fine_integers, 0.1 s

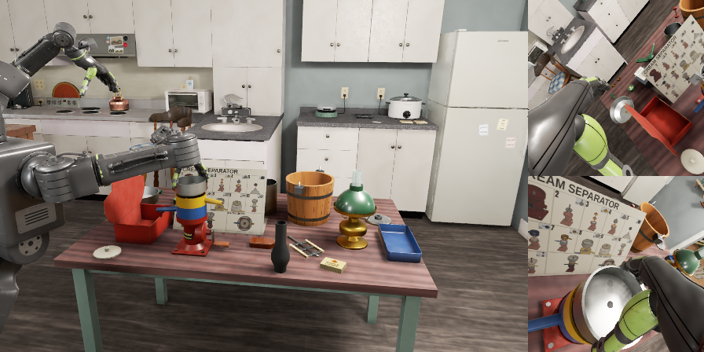R 612 -199 279, 1 0 -100, 94 -34 1, 96, tips 14 -17 120, 21 111 121, 4 109 124, -12 106 121, -28 103 103. L 484 81 612, 0 0 -100, -100 0 0, 96, tips 15 29 113, 21 -122 114, 4 -122 115, -13 -123 111, -29 -119 91. Base. Camera -537 -1082 748, 86 42 -30, 44 -90 1
61157,-19864,27917,25684,17948,51,9600,1442,-1669,12042,2104,11063,12135,430,10949,12423,-1242,10637,12124,-2813,10331,10253,48401,8054,61167,-22198,22167,2,9600,1513,2856,11332,2072,-12159,11405,432,-12208,11494,-1253,-12279,11128,-2876,-11867,9061,0,0,0

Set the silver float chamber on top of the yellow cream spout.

61123,-19940,27945,25762,17836,56,9600,1102,-128,12316,1877,9652,12546,473,9834,12504,-1091,9802,12300,-2804,10336,10249,48388,8059,61164,-22196,22168,19,9600,1551,2881,11312,2066,-12156,11409,430,-12201,11494,-1289,-12258,11185,-2854,-11869,9140,5,9,-2
